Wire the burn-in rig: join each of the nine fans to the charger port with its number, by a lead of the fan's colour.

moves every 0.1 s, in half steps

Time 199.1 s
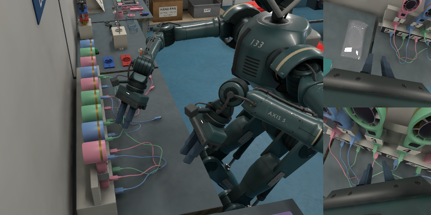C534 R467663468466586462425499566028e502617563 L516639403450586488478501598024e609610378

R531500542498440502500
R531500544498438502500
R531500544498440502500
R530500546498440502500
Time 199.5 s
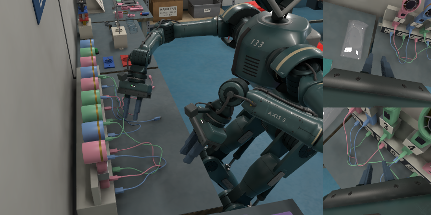C534 R473663478485585449404500528028e503620577 L516639403450586488478501598024e609610378

R533502544500440500500
R531502544500438500500
R531500544498438500500
R530500546496440499500
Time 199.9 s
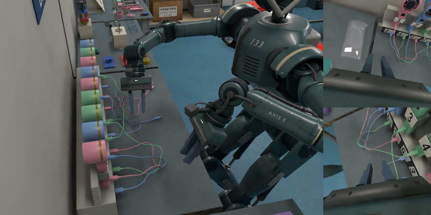C534 R480663487509584447401501485028e505623585 L516639403450586488478501598024e609610378

R532502546498440500500
R532502546498438498500
R530500546498438498500e500500500
R530500548498440498500e498496498
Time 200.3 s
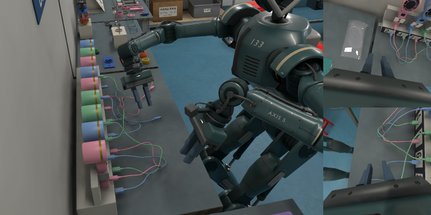C534 R487663496534582454417503444028e506624587 L516639403450586488478501598024e609610378

R530502548498440500500e499500496
R530504546498438498500e498502489
R527510543498438498500e497502485
R524516538498440498500e495502478
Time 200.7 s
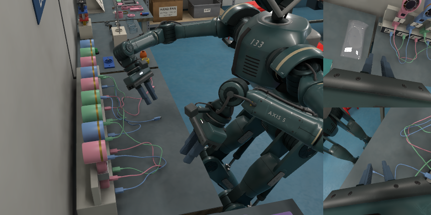C534 R493663506552580471448502414028e505624585 L516639403450586488478501598024e609610378

R521526535498440498500e496506474
R516538528498440498500e496512464
R511550523498440498500e496512456
R509556516500442498500e495504452
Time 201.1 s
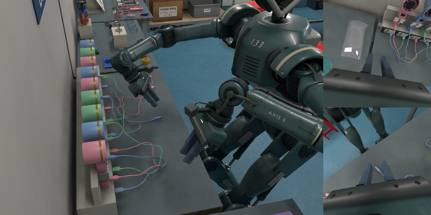C534 R496670512562579494489502401028e505626578 L516639403450586488478501598024e609610378

R504556511500448498500e495498452
R503546507500458498500e497494460
R501532504498470500500e496488472
R500516502500484500500
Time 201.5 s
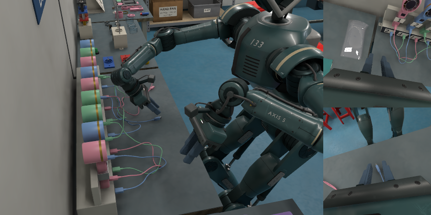C534 R497680514562577513520501402028e504625569 L516639403450586488478501598024e609610378

hold
R500502500500500500500
hold
R500502500500500502500
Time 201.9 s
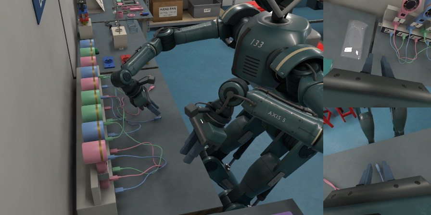C534 R497680515562577515522501402028e503625568 L516639403450586488478501598024e609610378

R498508502498496510500
R495518503496494519500
R495530503496494518500
R498536502497496512500
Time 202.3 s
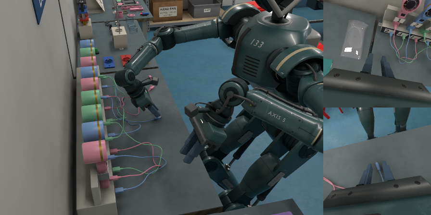C534 R496684515553583515525501403028e504625571 L516639403450586488478501598024e609610378

R498540500
R498534500
R500522500
hold
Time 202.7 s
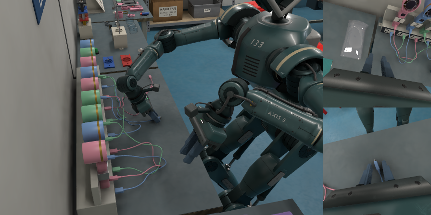C534 R496690515552584515526501403028e504628570 L516639403450586488478501598024e609610378

hold
R500504500500500500472
hold
hold
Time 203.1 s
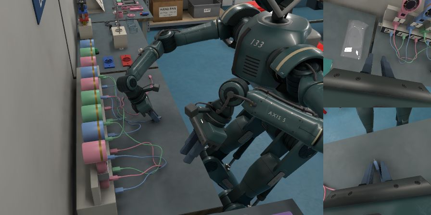C534 R496690515551585515526501403016e504628570 L516639403450586488478501598024e609610378

hold
R502504502500500500500
hold
hold
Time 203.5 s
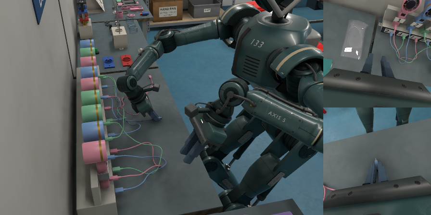C534 R496690515551585515526501404008e504628571 L516639403450586488478501598024e609610378

hold
R502484502
R502464500500504502500e495476513
R498460491492518506500
R497476485486534509500
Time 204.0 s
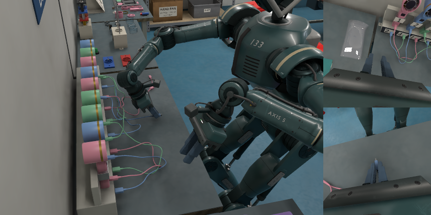C534 R496685514550586511522500402008e504625574 L516639403450586488478501598024e609610378

R495490485481546512500
R495494485480552516500
R493496484478556517500
R491496484476556517500e524504575
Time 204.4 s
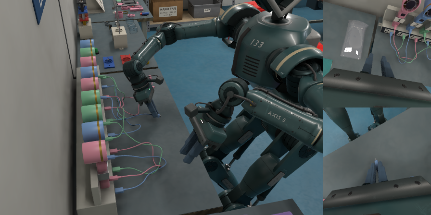C534 R495684511538591482487486402008e507626588 L516639403450586488478501598024e609610378

R491498486476556517500e527502572
R489496485478556517500
R489496485478556517500
R489496487478556517500
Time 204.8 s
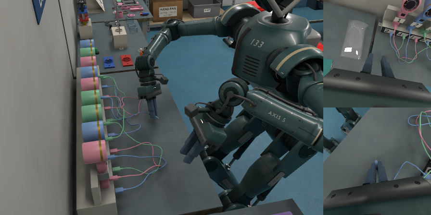C534 R493684508514589457453467418008e512627601 L516639403450586488478501598024e609610378

R491496488476556517500
R490496490476556517500
R490496491478554515500
R487498493478554515500
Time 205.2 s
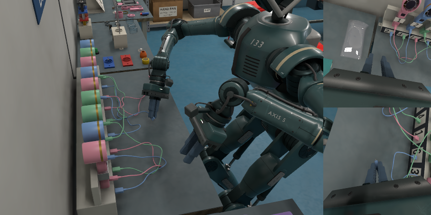C534 R491683506482581444431449449008e518630609 L516639403450586488478501598024e609610378

R487498495478556517500
R488498497478556517500
R489502495478552515500
R489510495482544514500
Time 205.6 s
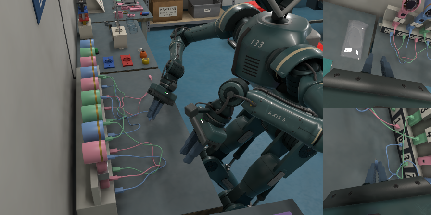C534 R489683504451568445425435486008e523642609 L516639403450586488478501598024e609610378

R491524496490526510500
R496534499495510503512
hold
R500506500
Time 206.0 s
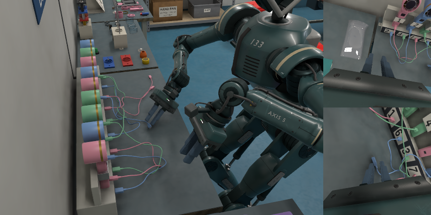C534 R488689504442563448427432498020e527649607 L516639403450586488478501598024e609610378

R500496500
R502496500
R508486508
R515474514500500498500
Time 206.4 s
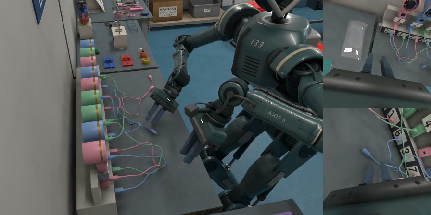C534 R488687504443563448427432498020e527648608 L516639403450586488478501598024e609610378

R513470515501500488500
R506476512502500474500
R499486506501500459500
R494492501501500449500
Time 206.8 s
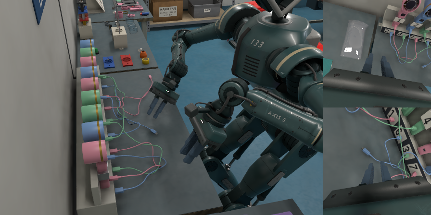C534 R490682507454573449416445497020e524642610 L516639403450586488478501598024e609610378

R492496498500500445500
R492494498500500445500
R494494499502500447500
R494494499501500453500
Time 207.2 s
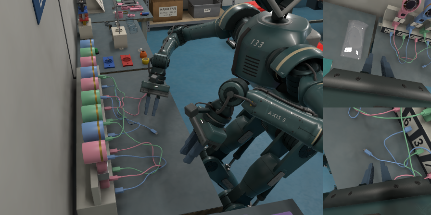C534 R488681507485585450402481498020e518636606 L516639403450586488478501598024e609610378

R497494497500500463500e484488482
R498496498500500473500
R500498500501500486500
hold
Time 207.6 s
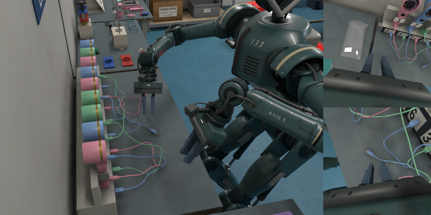C534 R488680506502587450400501498020e516634603 L516639403450586488478501598024e609610378

hold
hold
hold
R504502491500492500511
